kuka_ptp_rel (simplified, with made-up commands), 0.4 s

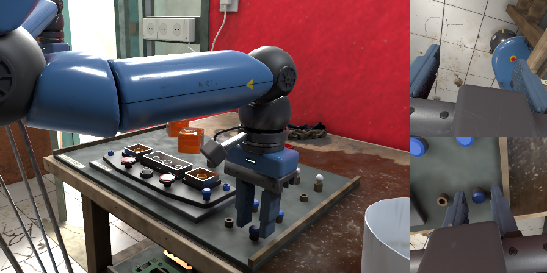R joints 20 -20 113 0 -93 -15, 296 -292 38, 0 0 -100, -9 -100 0, 31. L joints 35 8 104 0 -113 -35, 405 444 145, 0 0 -100, 0 -100 0, 94. Torso joints 710. Base. Camera -122 -510 320, 76 58 -30, 61 -79 3

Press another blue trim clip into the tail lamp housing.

R: PTP_REL {A1 -0.02, A2 0.10, A3 -1.52, A4 0.00, A5 1.42, A6 0.02}
